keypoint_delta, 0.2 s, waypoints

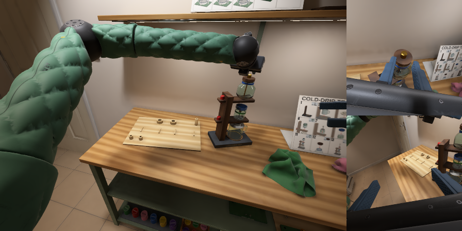R 405 200 339, -80 28 52, 56 7 82, 110. L 328 174 665, 50 48 72, 81 1 -58, 34. Camera 600, 0 52 86, 100 1 0

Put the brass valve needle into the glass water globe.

R500500500500501501500501501 L459460431534500474470500522
